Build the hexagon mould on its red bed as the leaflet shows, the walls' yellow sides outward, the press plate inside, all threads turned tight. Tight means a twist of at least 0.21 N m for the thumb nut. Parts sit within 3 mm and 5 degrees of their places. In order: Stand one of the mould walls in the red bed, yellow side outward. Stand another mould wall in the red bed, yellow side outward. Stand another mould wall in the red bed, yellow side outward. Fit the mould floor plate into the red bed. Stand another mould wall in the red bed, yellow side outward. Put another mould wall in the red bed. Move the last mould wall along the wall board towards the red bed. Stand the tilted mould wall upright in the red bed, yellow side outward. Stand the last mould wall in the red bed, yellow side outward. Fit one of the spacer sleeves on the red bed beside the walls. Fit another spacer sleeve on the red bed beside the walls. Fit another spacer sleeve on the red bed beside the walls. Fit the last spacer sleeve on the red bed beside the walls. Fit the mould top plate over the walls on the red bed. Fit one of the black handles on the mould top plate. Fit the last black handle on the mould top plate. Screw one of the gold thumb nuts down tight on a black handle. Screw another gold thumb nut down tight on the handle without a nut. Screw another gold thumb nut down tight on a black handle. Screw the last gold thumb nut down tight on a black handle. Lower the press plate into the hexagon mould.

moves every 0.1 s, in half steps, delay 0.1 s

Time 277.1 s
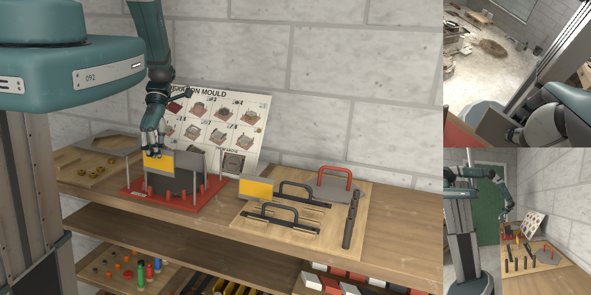C520 R457602504517598492460499408000t516542624i522556625m503557625e447481482

R506542509
R506534512t505528486i498479490m502489494
R504530511500500500500
R501530506
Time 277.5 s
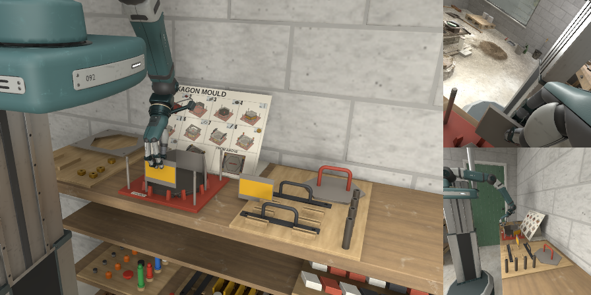C520 R458610506516598490461497408000t515542624i520556625m504556624e447492482

R499530502i500480491m501491496
R499528502
R499522502i502482492
R500516500t504528486i504483493
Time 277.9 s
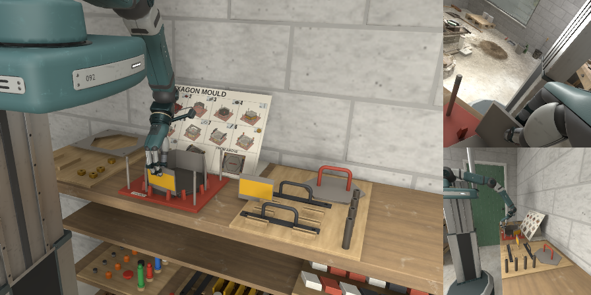C520 R457615506516598490461497408000t517542624i516557625m505556624e447498482

R498522499
R500524500t501527486i501480490m499492496
R502522501
hold
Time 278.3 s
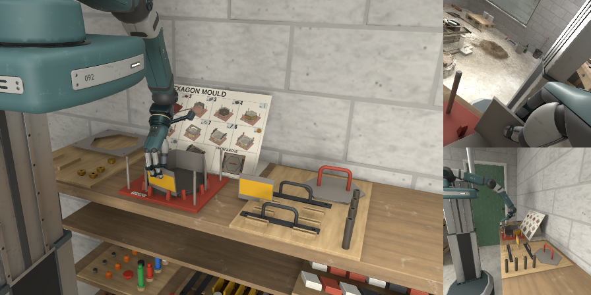C520 R457617506516598490461497408000t519545623i518559625m504557625e447500482

hold
R500508500
R501498498
R503488500
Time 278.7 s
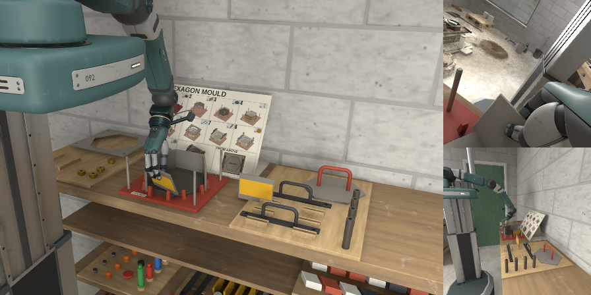C520 R457617507516598490461497408000t520547622i517561625m504556625e447500482

R504486498
hold
R501492498
hold
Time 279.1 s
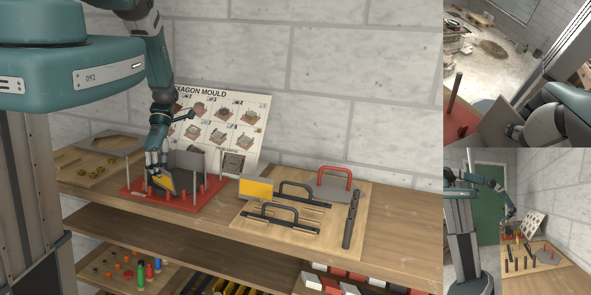C520 R457615506516598490461497408000t520546622i517560625m504556624e447498482

hold
Rt498520490i503478492m500493497
Rt497517492i503481493m500494497
Rt497514494i503482494m501495498
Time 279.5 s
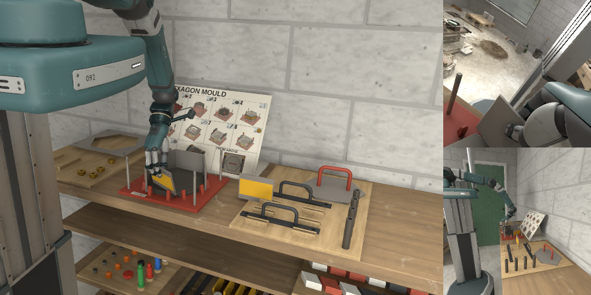C520 R457615506516598490461497408000t520546622i519560626m504556625e447498482

Rt497513495i502484494m501496498
Rt497512495i501485495
Ri499488496
Rt498513495i499489496m500496498
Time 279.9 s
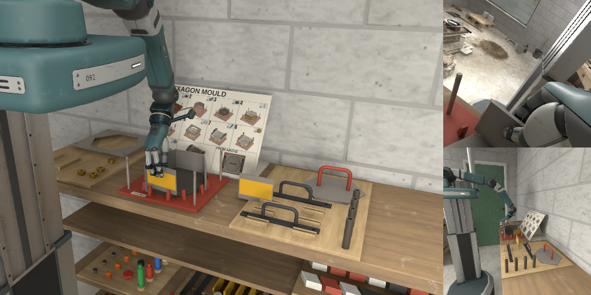C520 R457615506516598490461497408000t519543624i521558626m504558625e447498482

Rt498512495i499490496
hold
hold
R501498498498498503500t499512495i500491497
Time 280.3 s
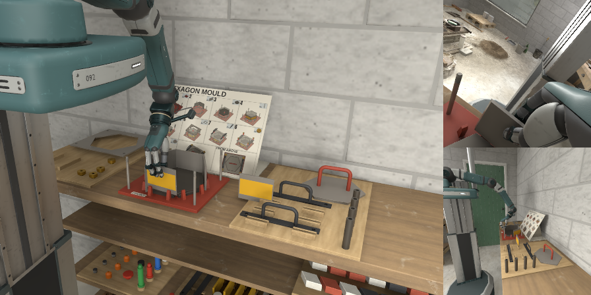C520 R457615506516598490461497408001t518542624i521558626m504558625e447498482

R501496498498494506500
R503496500497494508500
R503494500497494508500t500512495i499491497
R504496498497494508500
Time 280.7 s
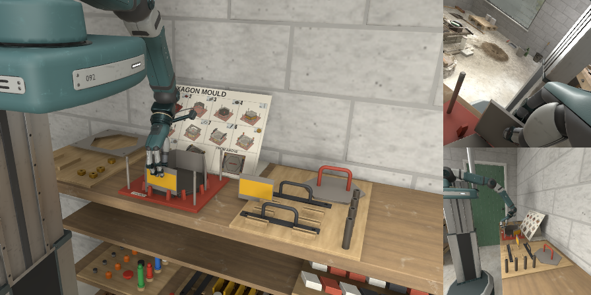C520 R458615506512599489465493406001t518542624i521559626m504558625e448500482

R502496497498494506500
R501498498499496504500
hold
hold
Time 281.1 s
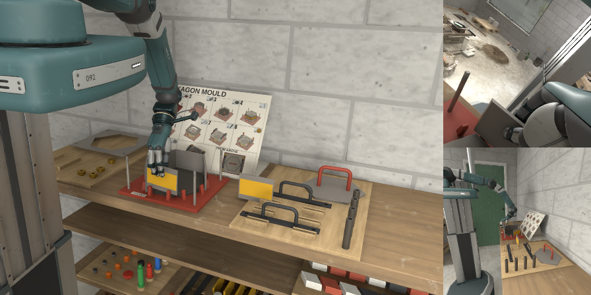C520 R458615506509599488468491406001t518543624i521559626m504558625e448500481

Rt501513495
hold
R498496499
R500498497
R500500497
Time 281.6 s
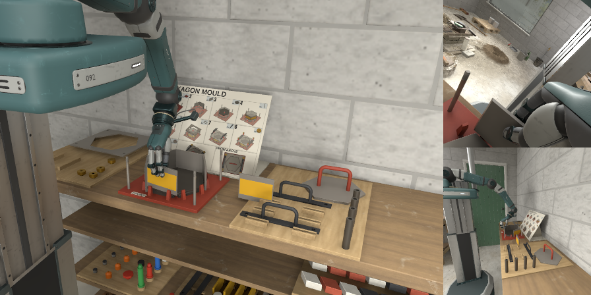C520 R458615506509599488468491406001t519543624i521559626m504558625e448500481

R500506497
R498508499
R498506499
R500502500
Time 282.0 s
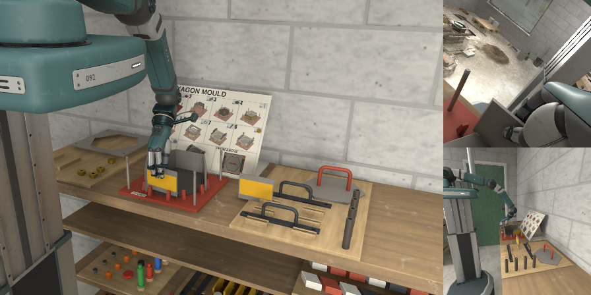C520 R458616506509599488468491406001t519543624i521559626m504558625e448502481

Rt502513495
hold
hold
Rt502511496i500491497m500497499
